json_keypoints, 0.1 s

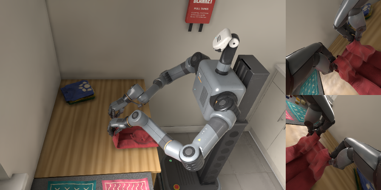R 619 -54 136, 23 0 -97, 90 37 22, 0, tips 17 35 124, 24 51 125, 6 52 126, -13 47 121. L 623 65 136, 23 0 -97, -91 37 -21, 0, tips 15 -36 123, 24 -51 125, 6 -51 126, -13 -48 121. Base. Camera 622 921 1156, -13 -75 -65, -99 11 8
{"right": {"points": [591.6, -54.4, 252.4, 610.1, -57.7, 133.4, 628.4, -50.1, 137.8], "thumb": [16.7, 34.5, 123.7], "index": [23.8, 50.7, 125.0], "middle": [5.6, 51.9, 125.6], "ring": [-12.6, 47.4, 121.0]}, "left": {"points": [595.7, 64.6, 253.3, 613.7, 68.2, 134.3, 631.9, 60.9, 138.5], "thumb": [15.4, -36.2, 123.0], "index": [23.8, -51.1, 125.1], "middle": [5.6, -51.1, 125.6], "ring": [-12.6, -47.8, 121.1]}, "base": [0.0, 0.0, 0.000]}

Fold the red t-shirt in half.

{"right": {"points": [589.0, -54.5, 253.9, 608.1, -57.8, 135.0, 626.1, -50.3, 139.4], "thumb": [21.5, 69.6, 106.8], "index": [21.7, 28.0, 113.8], "middle": [5.6, 39.9, 119.1], "ring": [-13.1, 47.9, 121.0]}, "left": {"points": [593.2, 64.9, 254.9, 611.5, 68.6, 135.9, 629.8, 61.2, 140.2], "thumb": [21.1, -69.4, 107.2], "index": [21.8, -28.8, 114.0], "middle": [5.6, -39.8, 119.2], "ring": [-12.3, -47.8, 121.1]}, "base": [-31.6, 0.0, 0.000]}
